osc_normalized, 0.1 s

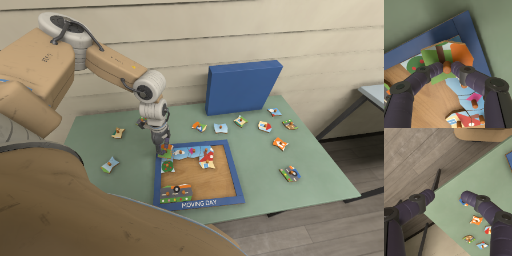R 320 -290 326, 0 0 -100, 0 100 0, 33, tips 0 -25 146, 0 25 146. L 305 310 73, 0 0 -100, 97 23 0, 7, tips 0 11 146, 0 -13 147. Base. Head 31 52. Camera 85 40 628, 53 32 -78, 52 -85 0

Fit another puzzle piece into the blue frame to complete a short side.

[0.000, 0.000, 0.000, 0.000, 0.000, 0.000, 0.46, 0.000, 0.000, 0.000, 0.000, 0.000, 0.000, -0.064, -0.055, 0.000, -0.001, 0.004, -0.229, 1.00, 0.000, 0.000, 0.000, 0.000, 0.000, 0.000, 0.000, 0.000, 0.000, 0.000, 0.000]
